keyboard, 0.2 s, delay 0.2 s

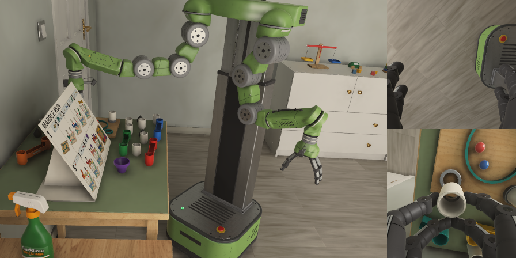R -492 610 1493, 0 100 0, 33 0 -94, 26, tips 19 -21 146, 18 22 146, -18 5 140, -18 -5 141. L 517 708 1220, 0 100 0, -80 0 61, 126, tips 18 74 147, 18 -74 147, -18 -74 147, -18 74 147. Base. Camera 688, 4 41 91, 100 -9 0

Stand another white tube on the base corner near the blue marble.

R> d4 f6 w2 x15
